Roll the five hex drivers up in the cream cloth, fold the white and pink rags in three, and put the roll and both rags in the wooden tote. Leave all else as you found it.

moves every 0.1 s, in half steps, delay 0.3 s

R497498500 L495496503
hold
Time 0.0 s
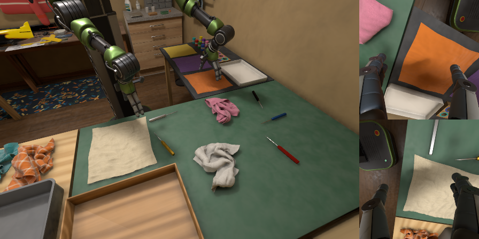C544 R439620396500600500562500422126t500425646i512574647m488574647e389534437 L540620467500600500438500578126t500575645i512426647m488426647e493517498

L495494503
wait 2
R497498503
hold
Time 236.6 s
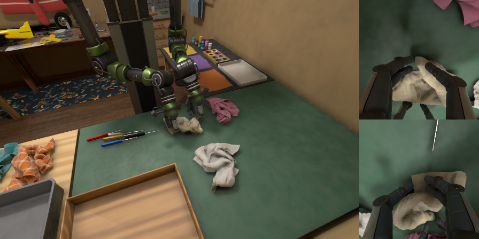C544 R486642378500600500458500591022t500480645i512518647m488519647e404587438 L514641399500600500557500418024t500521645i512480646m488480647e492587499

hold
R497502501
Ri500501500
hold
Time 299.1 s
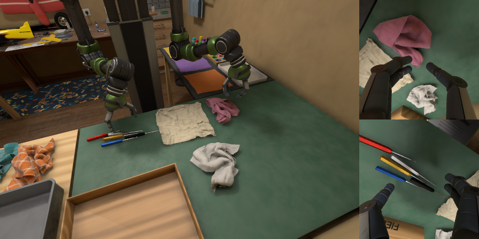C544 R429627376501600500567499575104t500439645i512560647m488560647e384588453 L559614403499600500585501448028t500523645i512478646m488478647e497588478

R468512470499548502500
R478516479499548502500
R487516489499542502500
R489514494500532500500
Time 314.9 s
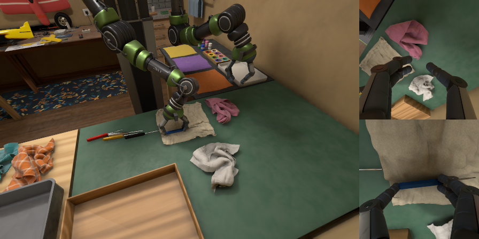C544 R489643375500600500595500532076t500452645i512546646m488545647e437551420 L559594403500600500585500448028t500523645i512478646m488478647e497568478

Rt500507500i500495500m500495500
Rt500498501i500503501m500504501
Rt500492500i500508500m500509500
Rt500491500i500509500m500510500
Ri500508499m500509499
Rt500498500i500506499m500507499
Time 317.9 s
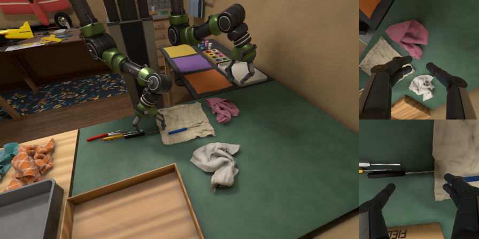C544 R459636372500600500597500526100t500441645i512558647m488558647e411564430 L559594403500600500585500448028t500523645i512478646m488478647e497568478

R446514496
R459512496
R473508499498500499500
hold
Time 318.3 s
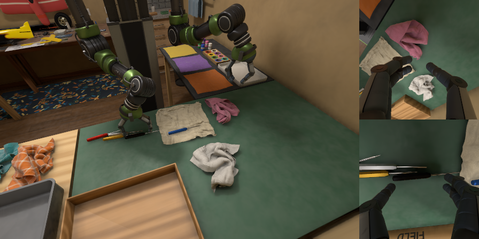C544 R444638371500600500597500524100t500441645i512558647m488558647e402567435 L559594403500600500585500448028t500523645i512478646m488478647e497568478

hold
hold
hold
R497506501
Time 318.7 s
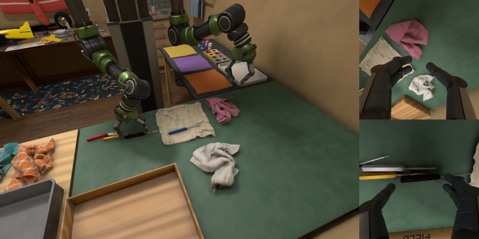C544 R440639371500600500597500524100t500441645i512558647m488558647e399567437 L559594403500600500585500448028t500523645i512478646m488478647e497568478

R497514503
R497522503
R496526505502498501500
R499524504
R499518504
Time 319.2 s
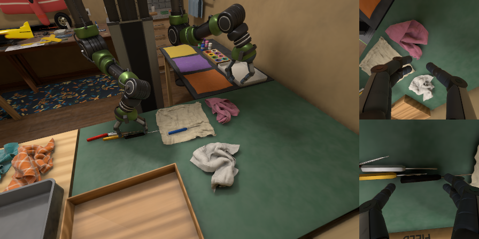C544 R440640371500600499597500524100t500441645i512558647m488558647e399567437 L559594403500600500585500448028t500523645i512478646m488478647e497568478

R499514502
R497510501
hold
hold
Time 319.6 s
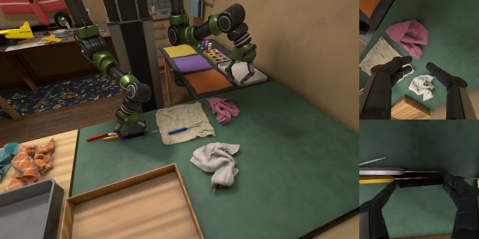C544 R440644371500600500597500525100t500441645i512558647m488558647e400567436 L559594403500600500585500448028t500523645i512478646m488478647e497568478

hold
Rt500505500i500495500m500495500
hold
Rt500505500i500495500
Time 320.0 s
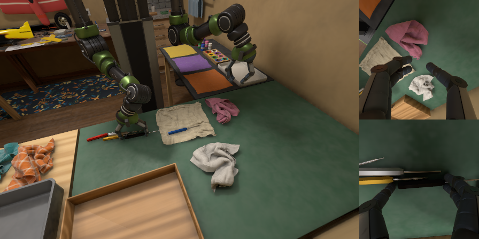C544 R440645371500600500597500525100t500441645i512558647m488558647e400567436 L559594403500600500585500448028t500523645i512478646m488478647e497568478

Rt500505500i500495500m500494500
Rt500505500i500494500m500494500
Rt500505500i500494500m500494500
Rt500500501i500494500m500494500
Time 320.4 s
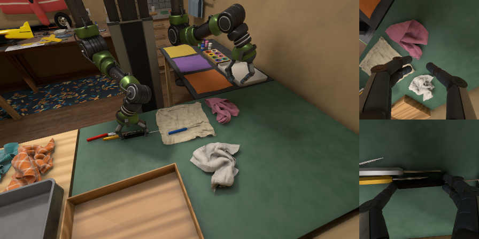C544 R440645371500600500597500525093t500446645i512556646m488556646e400567436 L559594403500600500585500448028t500523645i512478646m488478647e497568478

Ri500494500m500493500
Ri500493501m500493501
Rt500499500i500494501m500493501
Rt500499500i500494501
hold
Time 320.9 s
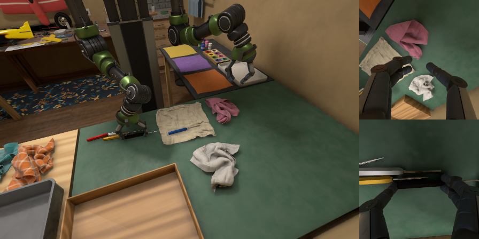C544 R440645371500600500597500525087t500447646i512551646m488551646e400567436 L559594403500600500585500448028t500523645i512478646m488478647e497568478

Rt500499500
Ri500495500m500495500
hold
Ri500499500m500499500
Rt500504500i500497500m500497500
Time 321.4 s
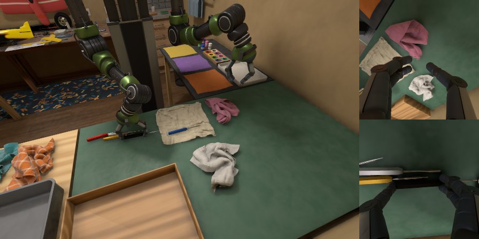C544 R440645371500600500597500525087t500444646i512549647m488549647e400567436 L559594403500600500585500448028t500523645i512478646m488478647e497568478

Rt500508500i500494500m500494500
Rt500511500i500492500m500491500
Rt500510501
Rt500511500i500490500m500490500
Ri500490500m500490500
hold
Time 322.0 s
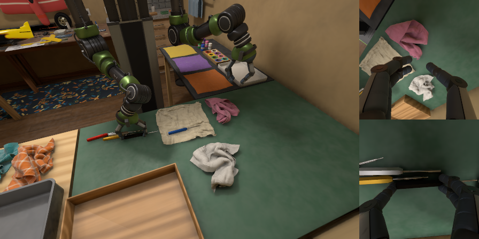C544 R440645371500600500597500525084t500446645i512548646m488547646e400567436 L559594403500600500585500448028t500523645i512478646m488478647e497568478

hold
R499500504
R499496504
R499492504
R497488501
R497486501
R497482501t500512501i500491500m500490500
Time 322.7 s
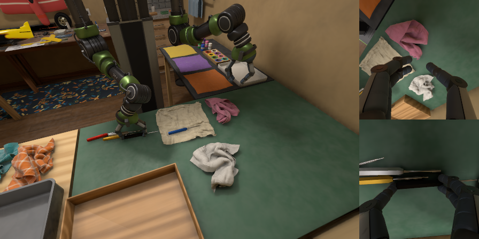C544 R440645371500600500597500525082t500447645i512546646m488546646e400567436 L559594403500600500585500448028t500523645i512478646m488478647e497568478

R499480502498498499500
R499478502498496499500
R499476502
R499478502500496500500
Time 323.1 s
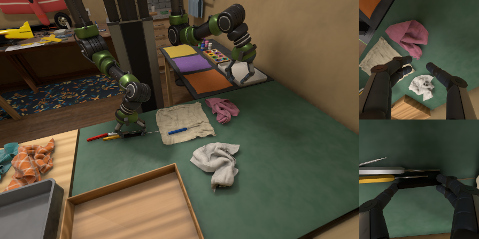C544 R440643371500600500597500525077t500449645i512543647m488543647e399567437 L559594403500600500585500448028t500523645i512478646m488478647e497568478

R499480502500496500500
R497486501
R497490501
hold
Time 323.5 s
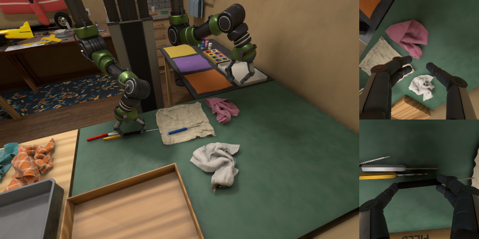C544 R440639371500600500596500527076t500450646i512544647m488543647e398567438 L559594403500600500585500448028t500523645i512478646m488478647e497568478

hold
hold
R516498503
R533498507500498500500
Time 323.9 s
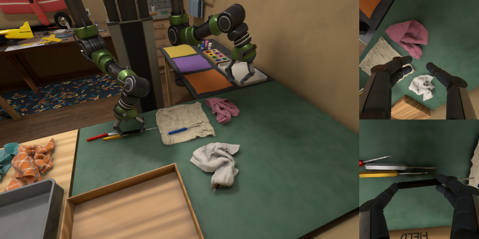C544 R440637371500600500596500528076t500450646i512544647m488543647e398568438 L559594403500600500585500448028t500523645i512478646m488478647e497568478

R559496512
R579496517
R591496519500498500500
R595496518
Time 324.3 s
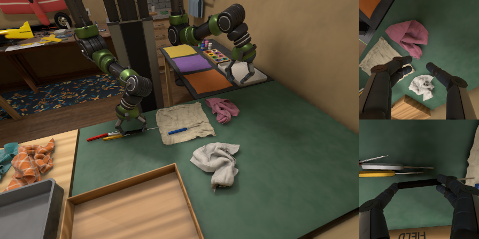C544 R443637372500600500596500529076t500450646i512544647m488543647e399567437 L559594403500600500585500448028t500523645i512478646m488478647e497568478

R597496519500496500500
R596496521
R596496521
R595494520501498498500
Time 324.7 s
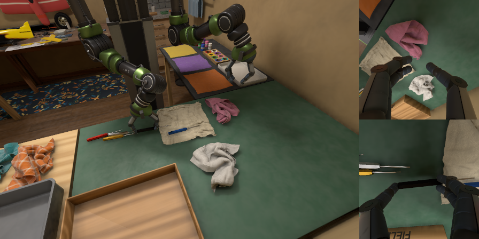C544 R457637374499600500596501530076t500450646i512544647m488543647e406566433 L559594403500600500585500448028t500523645i512478646m488478647e497568478

R589496518
R579500517
R566506517
R554508515
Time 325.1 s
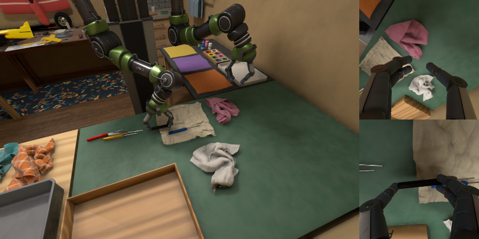C544 R473636377499600500595501531076t500450646i512544647m488543647e418562429 L559594403500600500585500448028t500523645i512478646m488478647e497568478

R540512512
R528512510
R517514506
R507514505
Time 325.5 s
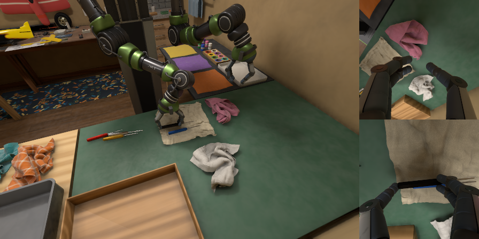C544 R485638380500600500595500531076t500450646i512544647m488543647e428557426 L559594403500600500585500448028t500523645i512478646m488478647e497568478

R501514503
R497512501
hold
hold
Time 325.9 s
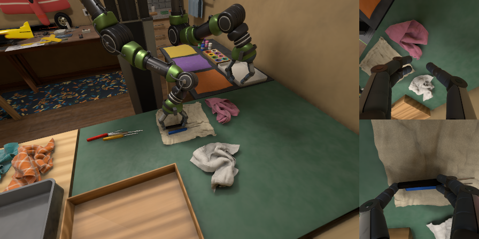C544 R488640381500600500595500531076t500450646i512544647m488543647e433555424 L559594403500600500585500448028t500523645i512478646m488478647e497568478

hold
hold
Rt500511499i500491499
Rt500507500i500495500m500496500
Rt500499500i500504500m500505500
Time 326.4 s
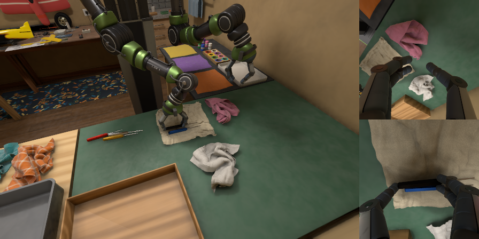C544 R488641381500600500595500531076t500450646i512544647m488543647e433554424 L559594403500600500585500448028t500523645i512478646m488478647e497568478

Rt500495500i500511500m500511500
Rt500494500i500512500m500512500
Ri500510499m500511499
Ri500504500m500504500
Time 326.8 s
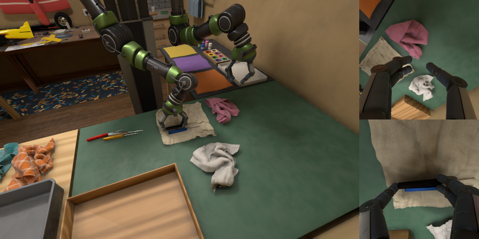C544 R488641381500600500595500531077t500450645i512544647m488544647e433555424 L559594403500600500585500448028t500523645i512478646m488478647e497568478

Ri500501500m500501500
Ri500499500m500499500
hold
hold
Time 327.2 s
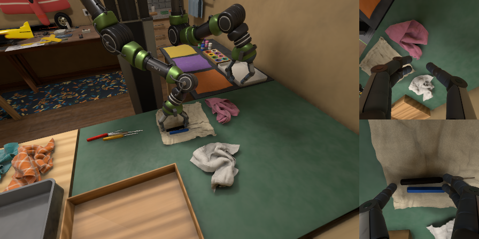C544 R488641381500600500595500531095t500444645i512556647m488556647e433554424 L559594403500600500585500448028t500523645i512478646m488478647e497568478

R497494501t500495500i500504500m500504500
R497488501
R497480501m500504500
R494476500t500499500
R477476498
R451480494
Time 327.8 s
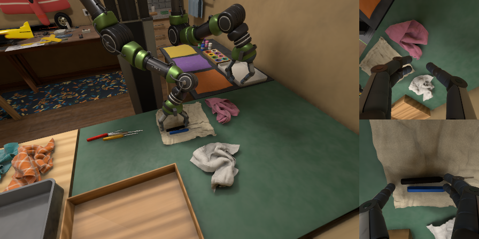C544 R488640381500600500595500531101t500440646i512558647m488558647e433555424 L559594403500600500585500448028t500523645i512478646m488478647e497568478

R418486486500504500500
R390492481
R373496477500506500500
R364496476500506500500
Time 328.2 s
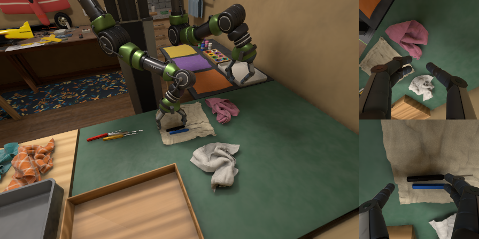C544 R484637380500600500595500531102t500439646i512559647m488559647e429557426 L559594403500600500585500448028t500523645i512478646m488478647e497568478

R362498475500506500500
R362498475499506502500
R364498478499506502500
R364496476499506502500
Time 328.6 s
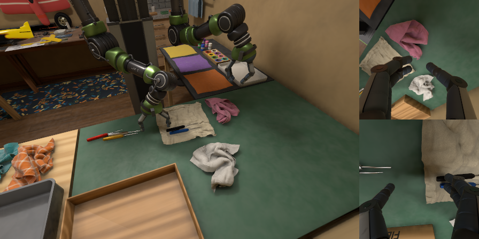C544 R464636376500600500596500528102t500439646i512559647m488559647e414564430 L559594403500600500585500448028t500523645i512478646m488478647e497568478

R364496476500506500500
R364496476499506502500
R364498478497506501500
R367498479497506501500
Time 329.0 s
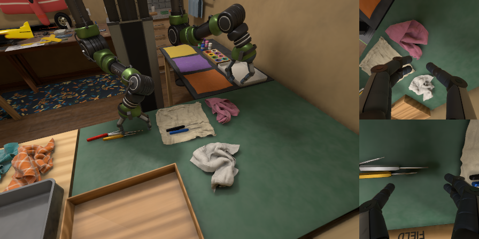C544 R441636372500600501597500525102t500439646i512559647m488559647e400567436 L559594403500600500585500448028t500523645i512478646m488478647e497568478

R378500481497506501500
R391504485
R408510491
R425514495499502502500
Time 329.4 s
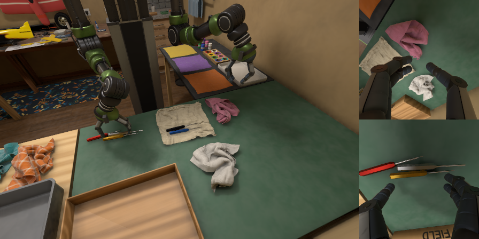C544 R419636367500600500598499522102t500439646i512559647m488559647e392568443 L559594403500600500585500448028t500523645i512478646m488478647e497568478

R443516499
R458516500
R474516502
R487516502
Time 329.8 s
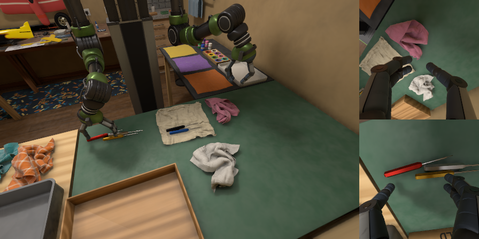C544 R405637366500600500598500520102t500439646i512559647m488559647e389568448 L559594403500600500585500448028t500523645i512478646m488478647e497568478

R496514501
R499512497
R501508492
R503504486
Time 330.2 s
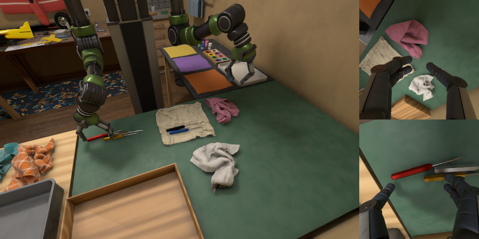C544 R400640366500600500598500520102t500439646i512559647m488559647e389568449 L559594403500600500585500448028t500523645i512478646m488478647e497568478

R502500482
R503500480
R503500480
R505500480
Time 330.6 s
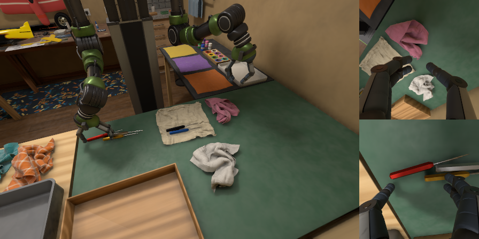C544 R401641364500600500598500520103t500439646i512559647m488559647e389568448 L559594403500600500585500448028t500523645i512478646m488478647e497568478

R506496483
R509490486
R518486496 L499498502
R530484504500502500500
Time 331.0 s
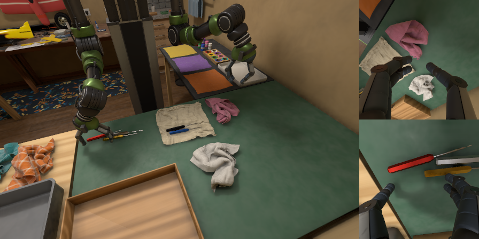C544 R401641360500600500598500520103t500439646i512560646m488559647e391568444 L559594403500600500585500448028t500523645i512478646m488478647e497568478

R549488513500506500500
R562494517500508500500
R562498517
R552500516500506500500
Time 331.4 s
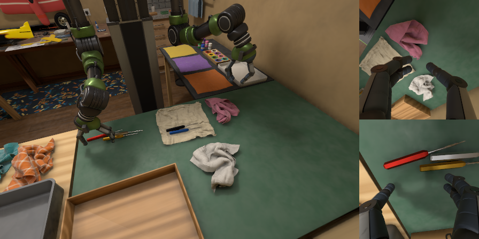C544 R405640360500600500598500519103t500439646i512559647m488559647e391568442 L559594403500600500585500448028t500523645i512478646m488478647e497568478

R532500511
hold
hold
hold
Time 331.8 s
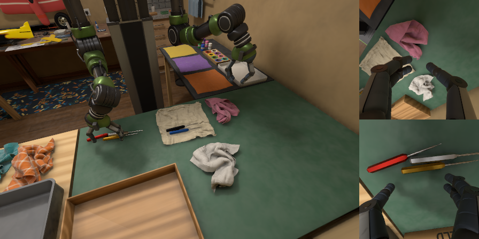C544 R414639362499600500599501515103t500439646i512559647m488559647e393568441 L559594403500600500585500448028t500523645i512478646m488478647e497568478

hold
R486498504501498498500
R470498507501496498500
R449498514500494500500
R435500517500494500500
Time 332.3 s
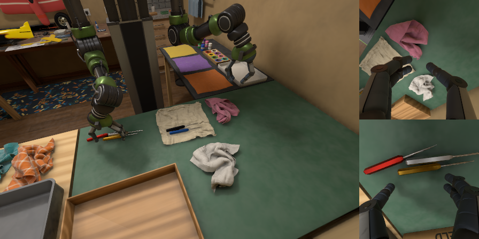C544 R415639363499600500599501515103t500439646i512559647m488559647e393568440 L559594403500600500585500448028t500523645i512478646m488478647e497568478

R435504517498494499500
R442508516500494500500
R461512510
R479514505
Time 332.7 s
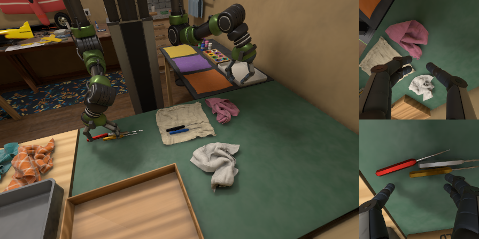C544 R407639364500600500598500518103t500439646i512559647m488559647e391568444 L559594403500600500585500448028t500523645i512478646m488478647e497568478

R492512499
R499510497
R501504492
R502502488
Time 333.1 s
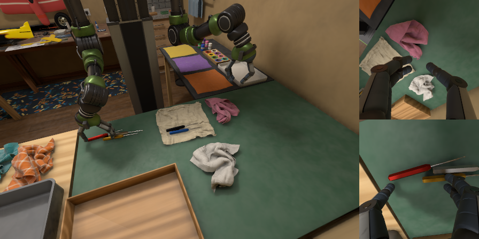C544 R401641366500600501598500520103t500439646i512559647m488559647e389568448 L559594403500600500585500448028t500523645i512478646m488478647e497568478

R502500484
R503500480
R505500480
R505498480
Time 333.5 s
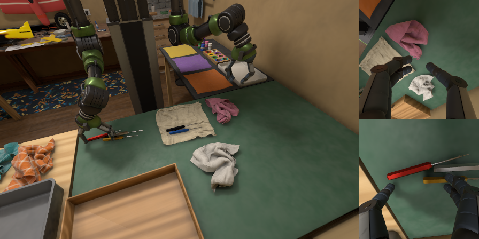C544 R401642364500600501598500520103t500439646i512559647m488559647e390568447 L559594403500600500585500448028t500523645i512478646m488478647e497568478

R504492482
R507486487
R516482497498502499500
R528482504
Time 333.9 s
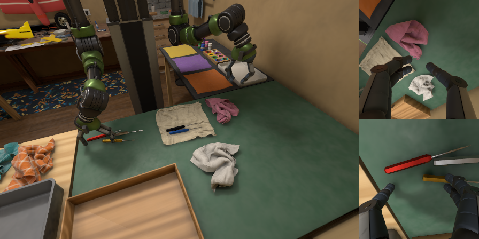C544 R402642361500600501598500520103t500439646i512559647m488559647e391568444 L559594403500600500585500448028t500523645i512478646m488478647e497568478

R547486512498506499500
R558492516500508500500
R558496516
R549498513500506500500
